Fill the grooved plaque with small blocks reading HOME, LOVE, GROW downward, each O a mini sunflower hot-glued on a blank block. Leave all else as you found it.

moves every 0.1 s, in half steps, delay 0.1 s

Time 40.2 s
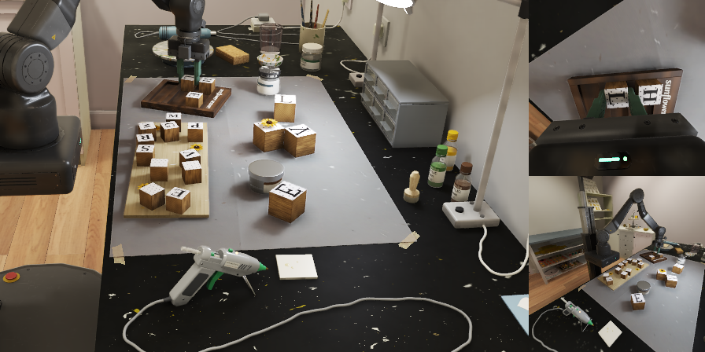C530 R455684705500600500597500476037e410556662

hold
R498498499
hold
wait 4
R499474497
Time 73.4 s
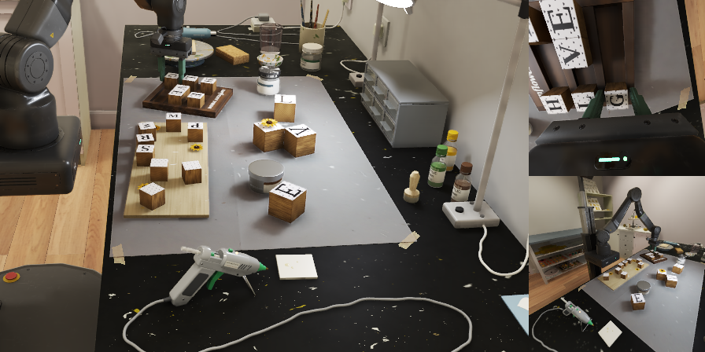C530 R443684707500600500403500524046e403554663

hold
R498498499
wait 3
R499474497
R500448496
R501436487500504500500
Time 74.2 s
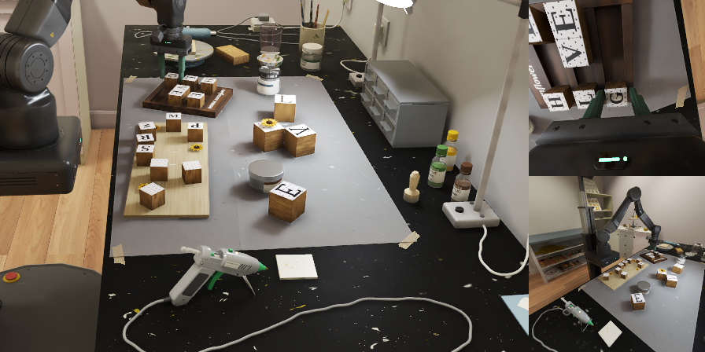C530 R443680707500600500403500524046e403552662

R502440475500512500500
R505460443500528500500
R511482411500546500500
R515496386500558500500
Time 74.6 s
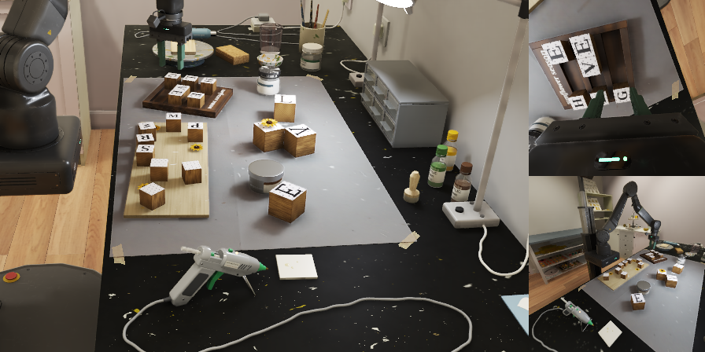C530 R444670698500600500408500538046e400545652

R516498376500564500500
R515498371500566500500
R515498371500566500500
R517500372497566501500
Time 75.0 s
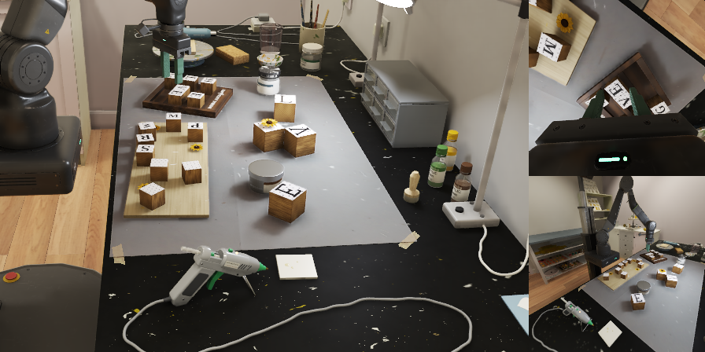C530 R447670671500600501436499577046e402538639

R517500372497566501500
R515506382498560499500
R513514396500552500500
R508514432500536500500
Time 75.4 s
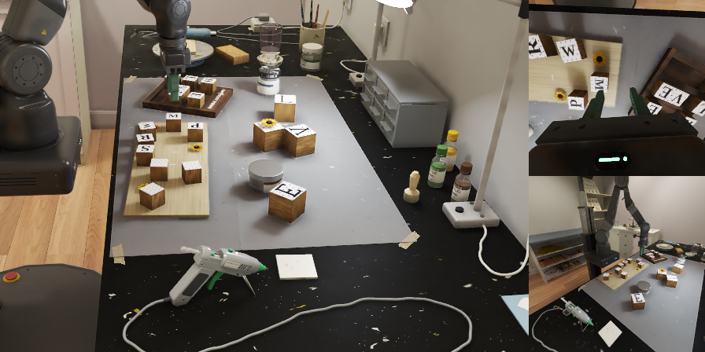C530 R451671645500600500478500598046e404534627

R505508465498518499500
R502502486498506499500
hold
hold
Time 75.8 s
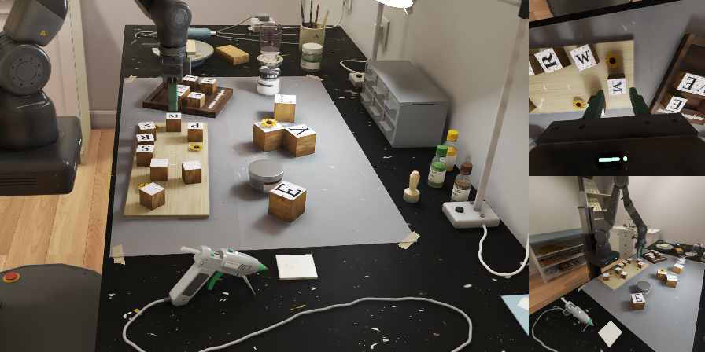C530 R452673638500600500491500600046e407534624

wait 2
R498512499
R498526499
R500540500
R500544500
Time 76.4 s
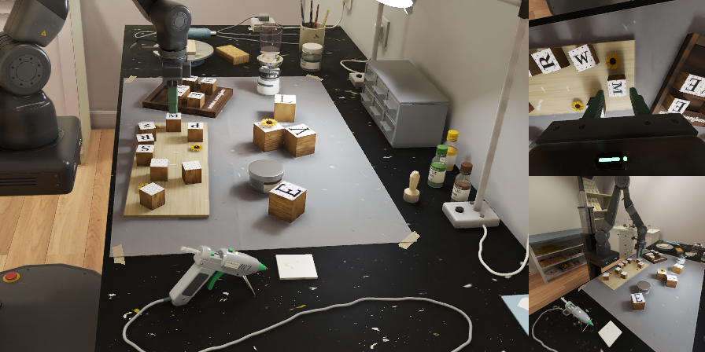C530 R452675638500600500491500600046e409536625

R499538497
R499526497
R498512499
hold
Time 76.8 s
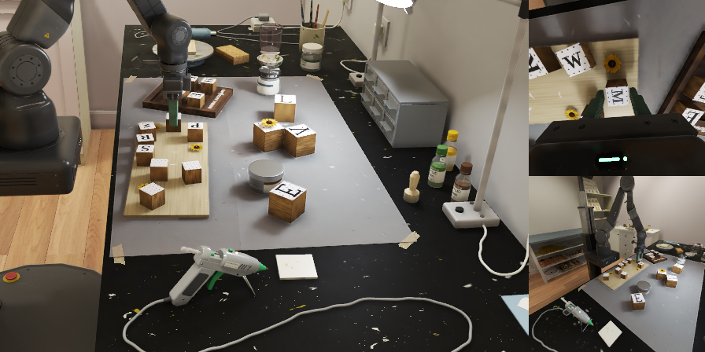C530 R452684638500600500491500600046e416540630

hold
R499498497500502500485
hold
hold
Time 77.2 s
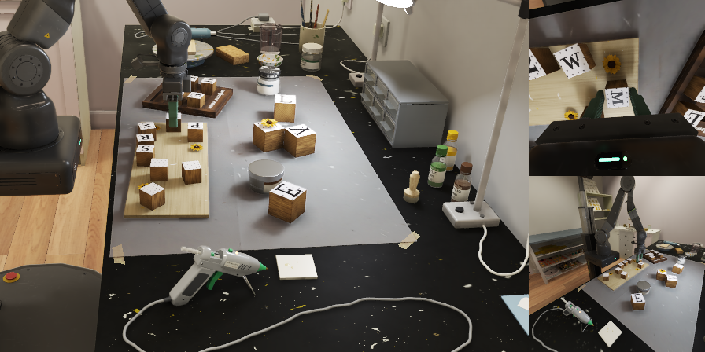C530 R452684638500600500492500600046e416540631

R500500500
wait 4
R498500499500500500490
R498498499
R498486499
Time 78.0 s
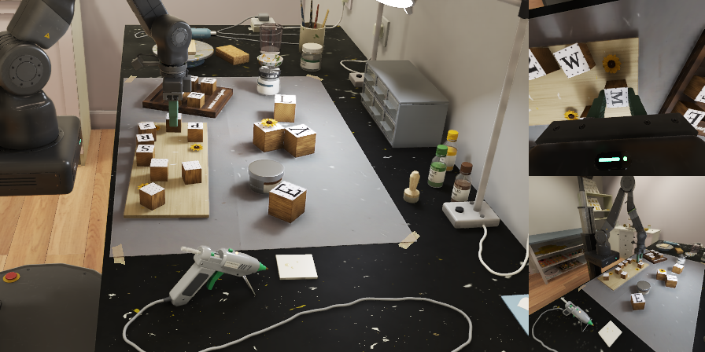C530 R452684638500600500492500600037e416540631

R500470500
R500452500
R498440499
R499432502500506500500
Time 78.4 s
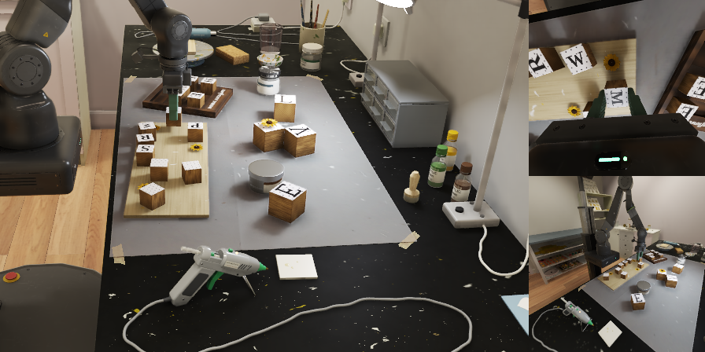C530 R452678638500600500492500600037e411537627

R503436512500518500500
R511456535500542500500
R516480557500568500500
R520494572500588500500
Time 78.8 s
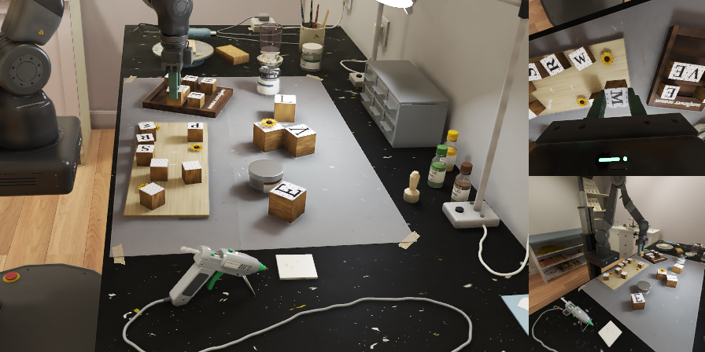C530 R453665642500600500508500600037e402532621

R524498583500598500500
R525500586500602500500
R524500585501604498500
R524500585503604499500
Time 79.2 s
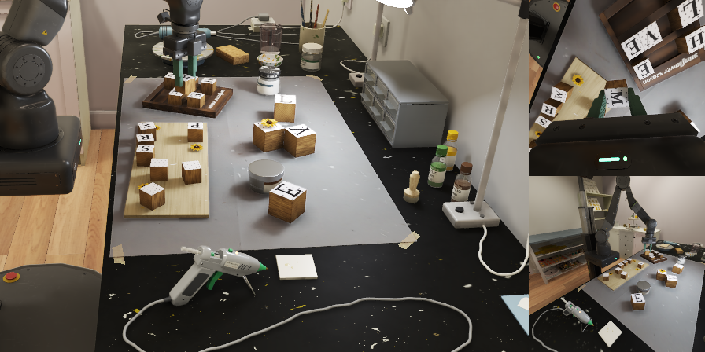C530 R458665659500600499571501570037e406536630

R523500582503602499500
R522502573501594498500
R518508563501580498500
R511522540502552501500
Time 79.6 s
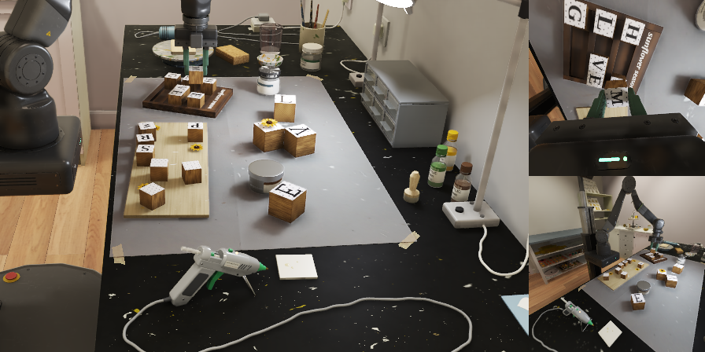C530 R463665677500600499600500503037e409541640

R504534519502526501500
R502528505501510498500
R500518500
hold
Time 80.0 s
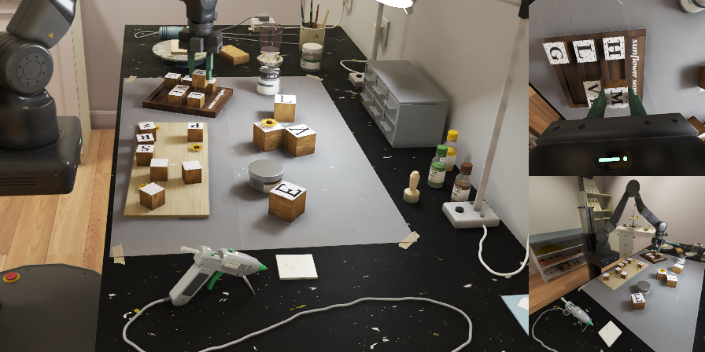C530 R465671683500600500597500477037e413546646

hold
R499498497
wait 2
R499510497
R500522496501502503500
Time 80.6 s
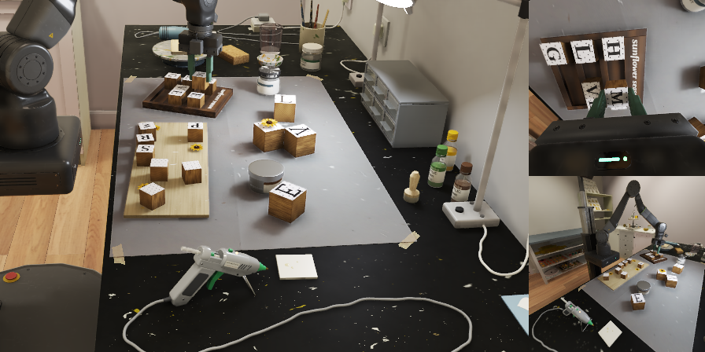C530 R465672683500600500597500477037e413546646

R500530496503502512500
R500532496504500519500
R500528496505500518500
R502518496505500513500
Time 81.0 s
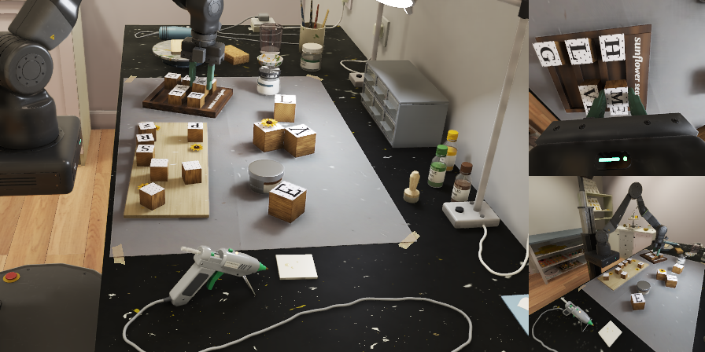C530 R465679683492600501597508477037e418551649

R502508495
R505502493499500497500
R498504495496500485500
R495508496494500473500
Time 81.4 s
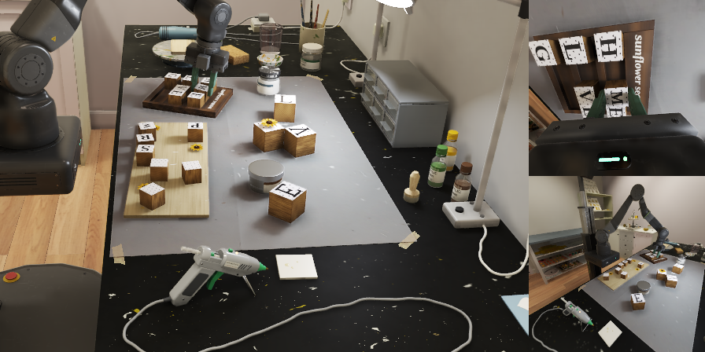C530 R466682682487599503596513477037e422553649

R495508498496500479500
R495506498
R497504497498500499500
R497502497499500502510
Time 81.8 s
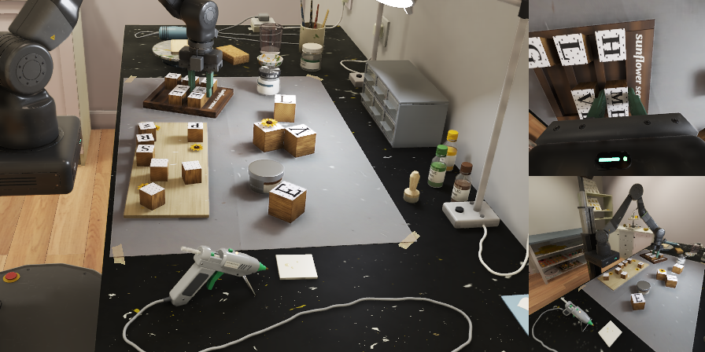C530 R466683682500600501597500477037e418551651

R497500497500500500509
hold
hold
hold
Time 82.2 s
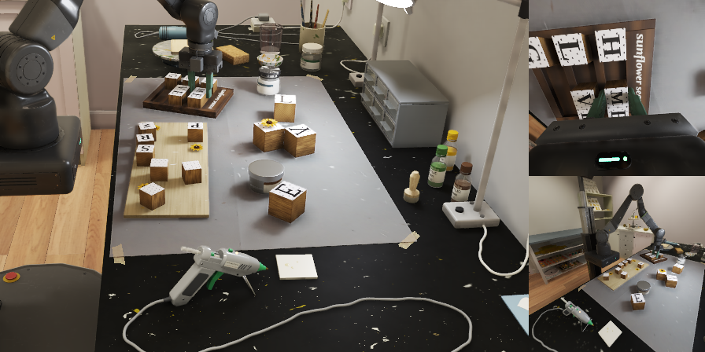C530 R466684682500600500597500477040e418552651

hold
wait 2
R498474499
R499448497500498500500
R496436489500494500500
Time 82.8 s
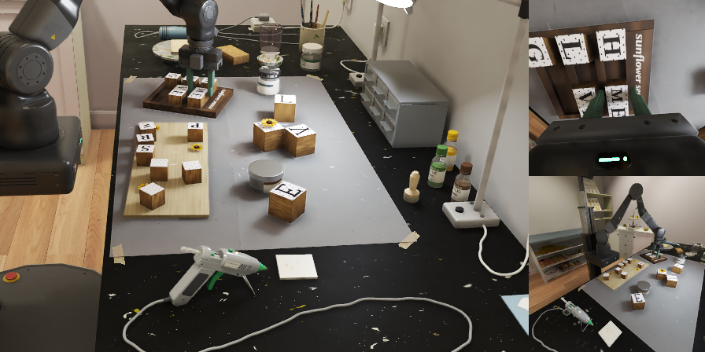C530 R465680682500600500597500477046e417551650

R491440476500484500500
R481460448500460500500
R470482419500436500500
R463494396500420500500
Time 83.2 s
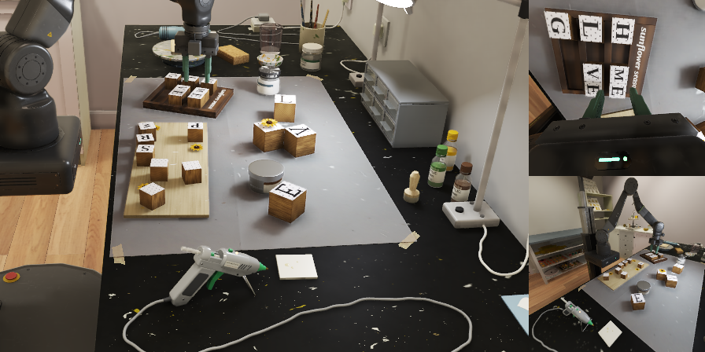C530 R463670674500600500600500499046e411543642

R460498384500410500500
R459498381500406500500
R457498380498406499500
R457500380498406499500
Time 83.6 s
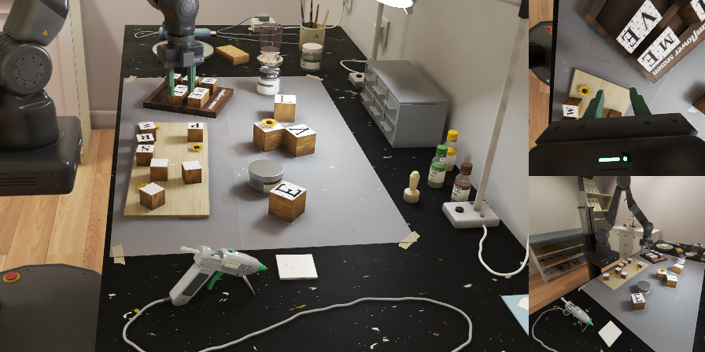C530 R454670649500600501579499561046e406536629

R457500380497404501500
R459498381497404501500
R460500384500406500500
R463508392500414500500
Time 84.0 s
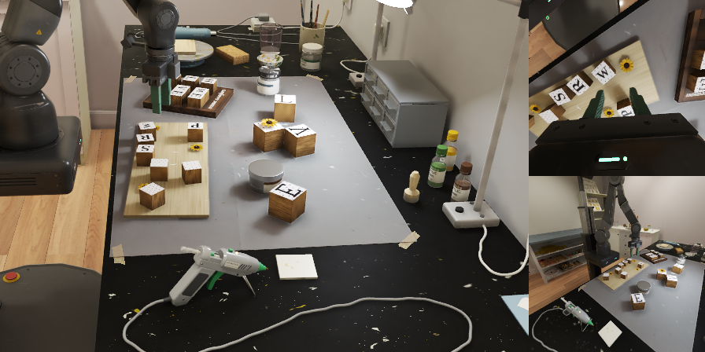C530 R445670623500600500519500598046e401531616

R467514407498426499500
R479512438498450499500
R490506467497474501500
R497504488497490501500
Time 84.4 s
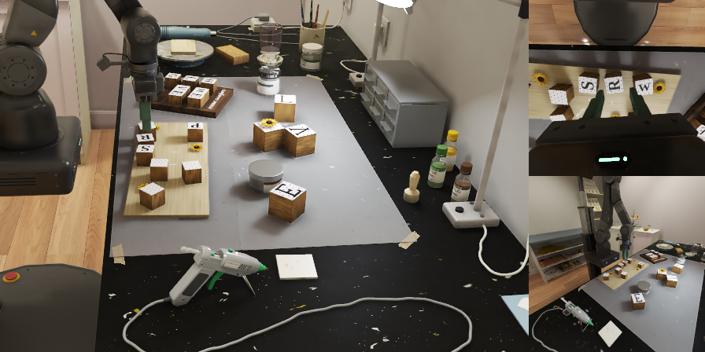C530 R439672607500600501473499596046e400529608

hold
hold
R500498500500500500500
hold
hold
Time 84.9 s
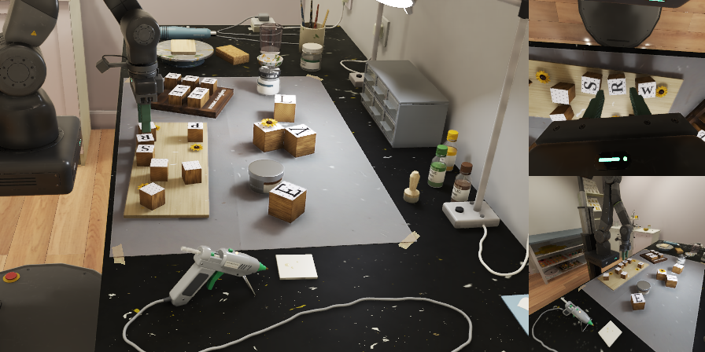C530 R438672606500600500471500596046e401529608

hold
hold
hold
R500502500
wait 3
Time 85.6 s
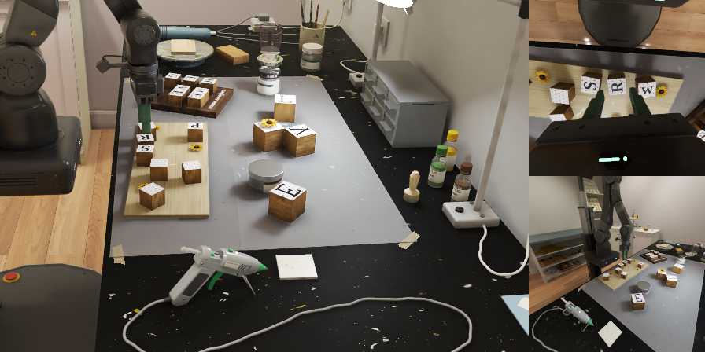C530 R439673606500600500471500596046e401529608

R498512499
R497526501500502500500
R499538502
R500544500
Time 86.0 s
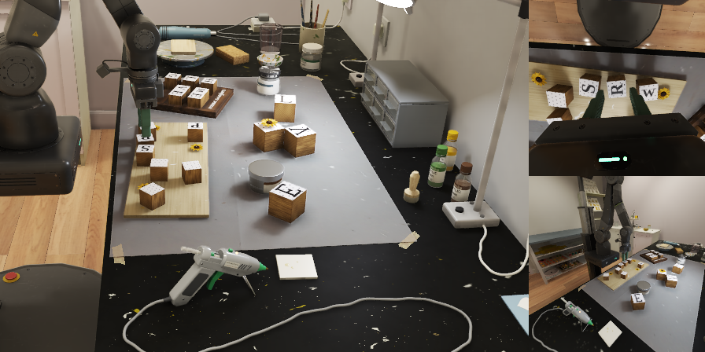C530 R438677606500600500472500596046e405531610

R498540499
R498528499
hold
R498502499
